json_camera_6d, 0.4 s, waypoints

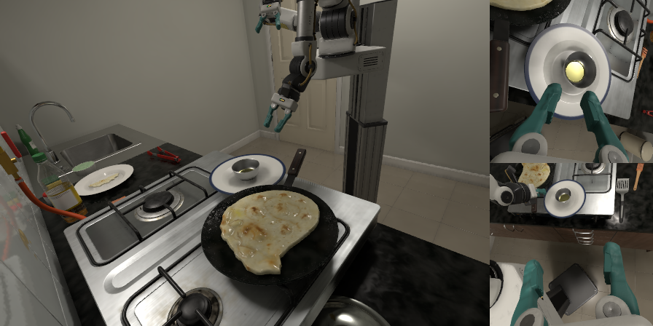R 91 -538 951, -18 97 -17, -89 -9 45, 72. L 87 -117 744, -45 88 14, -77 -46 45, 24. Camera 534, -15 -87 -47
{"right": {"position": [0.091, -0.538, 0.951], "rotation": [-0.418, -0.232, -0.878, -0.890, -0.089, 0.447], "gripper": 0.072}, "left": {"position": [0.087, -0.117, 0.744], "rotation": [-0.463, -0.095, -0.881, -0.765, -0.459, 0.452], "gripper": 0.024}}

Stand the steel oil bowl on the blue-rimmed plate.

{"right": {"position": [0.091, -0.537, 0.950], "rotation": [-0.418, -0.233, -0.878, -0.890, -0.090, 0.447], "gripper": 0.072}, "left": {"position": [0.087, -0.119, 0.743], "rotation": [-0.465, -0.093, -0.880, -0.764, -0.460, 0.452], "gripper": 0.024}}
